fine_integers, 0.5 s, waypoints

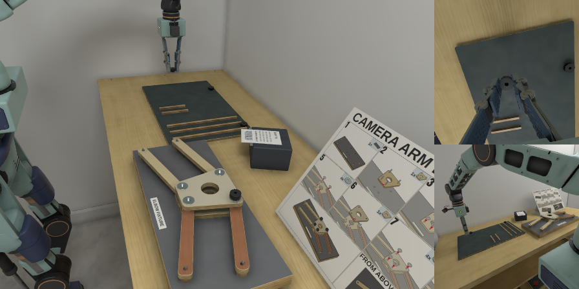R 598 332 119, 0 0 -100, 100 6 0, 23. Base. Camera 302 -897 541, 33 78 -53, 93 -36 5
59798,33164,11894,21538,22843,-1,2294,0,0,0

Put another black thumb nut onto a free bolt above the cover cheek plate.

56492,16272,13457,14250,28003,-25,1494,-12,9,-4
